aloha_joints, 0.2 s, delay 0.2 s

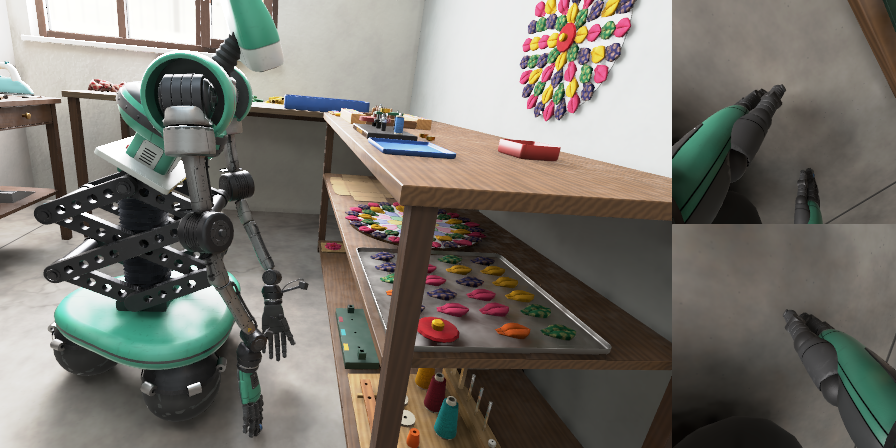R joints 36 13 -55 30 26 -35 57, 248 -220 62, -65 17 -74, 63 -42 -65, 30, tips 55 104 75, 28 144 96, 4 152 103, -18 144 97, -40 123 85. L joints 37 -1 -54 37 48 -22 101, 371 -86 147, 4 -91 -42, -10 -42 90, 29, tips 56 -104 74, 27 -143 97, 5 -153 102, -18 -145 97, -39 -121 88. Torso joints 7. Base. Camera 375 -1148 916, 12 94 -31, 99 -10 9
[0.652, -0.018, -0.941, 0.645, 0.836, -0.383, 1.768, 0.31, 0.056, -0.104, 0.074, 0.027, -0.143, 0.097, 0.005, -0.153, 0.102, -0.018, -0.145, 0.097, -0.039, -0.121, 0.088, 0.622, 0.231, -0.953, 0.522, 0.449, -0.616, 0.992, 0.31, 0.055, 0.104, 0.075, 0.028, 0.144, 0.096, 0.004, 0.152, 0.103, -0.018, 0.144, 0.097, -0.040, 0.123, 0.085, 0.007, 0.000, 0.000, 0.000]

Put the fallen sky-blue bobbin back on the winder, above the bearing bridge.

[0.652, -0.018, -0.941, 0.646, 0.835, -0.383, 1.769, 0.31, 0.056, -0.104, 0.074, 0.027, -0.144, 0.096, 0.005, -0.153, 0.102, -0.018, -0.145, 0.097, -0.040, -0.123, 0.085, 0.614, 0.244, -0.953, 0.552, 0.443, -0.629, 1.002, 0.31, 0.055, 0.104, 0.075, 0.024, 0.145, 0.095, 0.009, 0.151, 0.105, -0.018, 0.145, 0.097, -0.041, 0.122, 0.085, 0.007, 0.000, 0.000, 0.000]
